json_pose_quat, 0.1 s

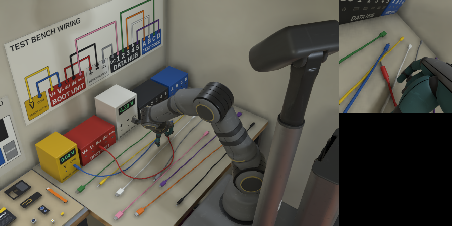R 447 -88 28, 6 -3 -100, 3 -100 3, 40, tips 13 1 102, 13 71 95, 5 37 62. Base. Camera -226 787 995, 48 -64 -61, -79 -61 2
{"arm": {"position": [0.447, -0.088, 0.028], "rotation": [0.015, 0.999, 0.013, 0.029], "gripper": 0.040, "thumb": [0.013, 0.001, 0.102], "index": [0.013, 0.071, 0.095], "middle": [0.005, 0.037, 0.062]}, "base": [0.000, 0.000, 0.000]}

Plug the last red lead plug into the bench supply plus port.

{"arm": {"position": [0.446, -0.096, 0.039], "rotation": [0.007, 0.997, -0.071, 0.028], "gripper": 0.026, "thumb": [0.013, 0.012, 0.090], "index": [0.014, 0.061, 0.092], "middle": [0.006, 0.036, 0.063]}}
